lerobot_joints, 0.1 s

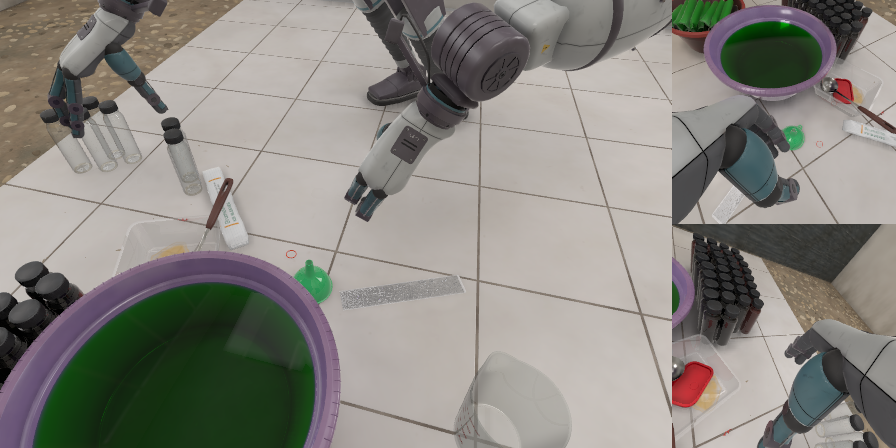R joints 128 8 -125 85 -143 58 -71, 824 117 283, 0 0 -100, 100 0 0, 119, tips 21 -14 152, 30 130 154, 6 130 155. L joints 11 48 12 110 56 -52 46, 506 454 240, -11 -56 -82, -80 -44 41, 43, tips 22 -26 153, 30 -89 155, 6 -90 155. Torso joints 75. Camera 789 845 650, -34 -59 -73, -87 50 -1
{"right_j1.pos": 127.5, "right_j2.pos": 7.9, "right_j3.pos": -124.9, "right_j4.pos": 85.1, "right_j5.pos": -142.7, "right_j6.pos": 57.5, "right_j7.pos": -71.0, "right_grip.pos": 100, "right_thumb_x.pos": 21.2, "right_thumb_y.pos": -13.5, "right_thumb_z.pos": 151.9, "right_index_x.pos": 30.0, "right_index_y.pos": 129.5, "right_index_z.pos": 153.6, "right_middle_x.pos": 5.7, "right_middle_y.pos": 130.2, "right_middle_z.pos": 154.5, "left_j1.pos": 11.0, "left_j2.pos": 47.8, "left_j3.pos": 11.6, "left_j4.pos": 110.0, "left_j5.pos": 55.9, "left_j6.pos": -52.3, "left_j7.pos": 45.5, "left_grip.pos": 36, "left_thumb_x.pos": 21.6, "left_thumb_y.pos": -26.0, "left_thumb_z.pos": 153.3, "left_index_x.pos": 29.6, "left_index_y.pos": -89.2, "left_index_z.pos": 154.9, "left_middle_x.pos": 5.9, "left_middle_y.pos": -89.8, "left_middle_z.pos": 154.5, "t1.pos": 74.7}

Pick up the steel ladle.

{"right_j1.pos": 127.5, "right_j2.pos": 7.9, "right_j3.pos": -124.9, "right_j4.pos": 85.1, "right_j5.pos": -142.7, "right_j6.pos": 57.5, "right_j7.pos": -71.0, "right_grip.pos": 100, "right_thumb_x.pos": 21.2, "right_thumb_y.pos": -13.5, "right_thumb_z.pos": 151.9, "right_index_x.pos": 30.0, "right_index_y.pos": 129.5, "right_index_z.pos": 153.6, "right_middle_x.pos": 5.7, "right_middle_y.pos": 130.2, "right_middle_z.pos": 154.5, "left_j1.pos": 16.2, "left_j2.pos": 45.0, "left_j3.pos": 8.8, "left_j4.pos": 107.0, "left_j5.pos": 57.7, "left_j6.pos": -55.3, "left_j7.pos": 51.8, "left_grip.pos": 34, "left_thumb_x.pos": 21.6, "left_thumb_y.pos": -26.4, "left_thumb_z.pos": 153.3, "left_index_x.pos": 29.6, "left_index_y.pos": -86.2, "left_index_z.pos": 154.9, "left_middle_x.pos": 5.9, "left_middle_y.pos": -88.3, "left_middle_z.pos": 154.5, "t1.pos": 74.7}
